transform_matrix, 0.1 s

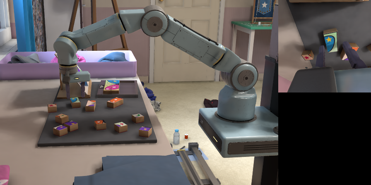R 721 -15 55, 0 0 -100, -98 -18 0, 44. Camera 625 1346 482, -12 -95 -30, -99 12 1
matrix: 0.185 -0.983 0.000 0.721 -0.983 -0.185 0.000 -0.015 0.001 0.000 -1.000 0.055; gripper: 0.044

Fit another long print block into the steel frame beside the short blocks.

matrix: 0.177 -0.984 0.000 0.719 -0.984 -0.177 0.000 -0.015 0.000 0.000 -1.000 0.043
